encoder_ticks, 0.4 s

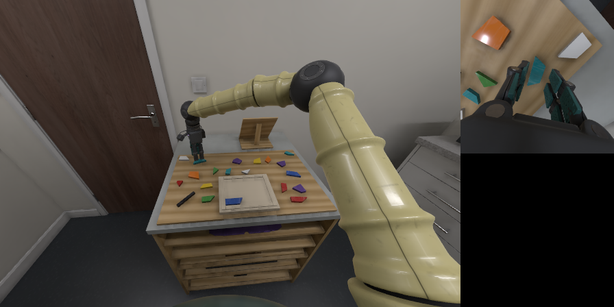R joints 119 1 57 77 -52 -69 -55, 790 179 64, 0 0 -100, 91 42 0, 41. Torso joints 526. Base. Camera 138 1 531, 82 1 -58, 1 -100 0
3399,2061,2691,2925,1455,1261,1426,41,526,0,0,2048

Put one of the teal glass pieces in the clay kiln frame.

3393,2060,2684,2929,1451,1273,1428,41,526,0,0,2048
